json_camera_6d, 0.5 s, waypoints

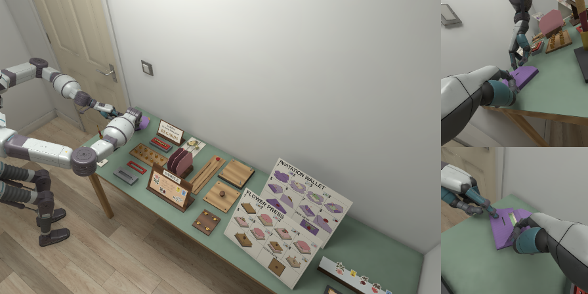R -597 -107 2039, -35 72 60, 23 -56 80, 0, tips 45 95 118, 40 136 150, 7 50 81. L -746 -186 2119, 29 65 70, -96 21 20, 0, tips 44 -96 117, 40 -135 150, 8 -50 80. Base. Camera 1466, 4 -68 -73
{"right": {"position": [-0.597, -0.107, 2.039], "rotation": [-0.908, -0.417, -0.032, 0.227, -0.556, 0.800], "gripper": 0.000, "thumb": [0.045, 0.095, 0.118], "index": [0.040, 0.136, 0.150], "middle": [0.007, 0.050, 0.081]}, "left": {"position": [-0.746, -0.186, 2.119], "rotation": [0.021, 0.726, -0.687, -0.957, 0.214, 0.196], "gripper": 0.000, "thumb": [0.044, -0.096, 0.117], "index": [0.040, -0.135, 0.150], "middle": [0.008, -0.050, 0.080]}, "base": [0.000, 0.000, 0.000]}

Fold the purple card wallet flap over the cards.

{"right": {"position": [-0.596, -0.104, 2.041], "rotation": [-0.885, -0.459, -0.078, 0.211, -0.544, 0.812], "gripper": 0.000, "thumb": [0.046, 0.096, 0.117], "index": [0.038, 0.135, 0.150], "middle": [0.007, 0.049, 0.081]}, "left": {"position": [-0.746, -0.185, 2.121], "rotation": [0.025, 0.727, -0.686, -0.961, 0.207, 0.184], "gripper": 0.000, "thumb": [0.045, -0.096, 0.117], "index": [0.039, -0.131, 0.151], "middle": [0.008, -0.049, 0.081]}, "base": [0.000, 0.000, 0.000]}
